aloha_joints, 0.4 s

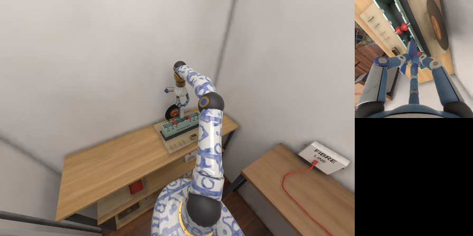R joints 40 50 51 54 -38 91 53, 603 -194 1039, -2 -3 -100, 58 -82 2, 13, tips 0 -17 144, 6 3 146, -17 11 145. Torso joints 503. Base. Camera 15 116 1533, 66 -32 -68, -43 -90 0
[0.705, 0.867, 0.883, 0.940, -0.662, 1.580, 0.923, 0.09, 0.000, -0.017, 0.144, 0.006, 0.003, 0.146, -0.017, 0.011, 0.145, 0.503, 0.000, 0.000, 0.000]

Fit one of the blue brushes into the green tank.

[0.712, 0.871, 0.877, 0.968, -0.662, 1.553, 0.929, 0.07, 0.000, 0.001, 0.135, -0.023, -0.014, 0.120, 0.011, -0.002, 0.127, 0.503, 0.000, 0.000, 0.000]
